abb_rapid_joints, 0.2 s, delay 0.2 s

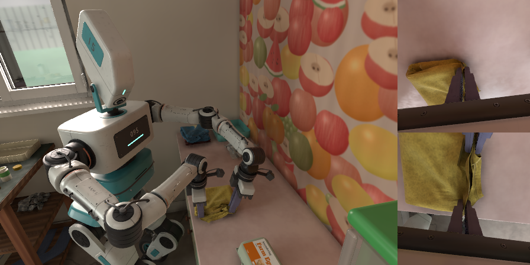R joints 78 20 -87 101 -97 84 56, 396 -3 18, -5 13 -99, 42 -90 -14, 6. L joints 89 5 -102 50 111 -91 -111, 509 47 30, -30 -4 -95, 42 -90 -10, 6. Torso joints 228. Base. Camera 694 -636 701, -37 83 -43, 93 37 -8
T_ROB_R: MoveAbsJ [78.2,20.0,-87.0,101.0,-96.8,84.4,55.6], vmax, fine, tool0;
T_ROB_R: g_MoveTo 6.2;
T_ROB_L: MoveAbsJ [89.3,4.9,-102.4,49.5,111.3,-91.5,-111.2], vmax, fine, tool0;
T_ROB_L: g_MoveTo 6.0;
Set_torso [227.9];
Set_base [0.0,0.0,0.0];

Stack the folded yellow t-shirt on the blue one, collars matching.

T_ROB_R: MoveAbsJ [77.7,21.0,-87.5,103.4,-97.3,84.3,57.1], vmax, fine, tool0;
T_ROB_R: g_MoveTo 5.9;
T_ROB_L: MoveAbsJ [89.5,5.8,-102.1,52.8,111.1,-90.8,-109.0], vmax, fine, tool0;
T_ROB_L: g_MoveTo 5.8;
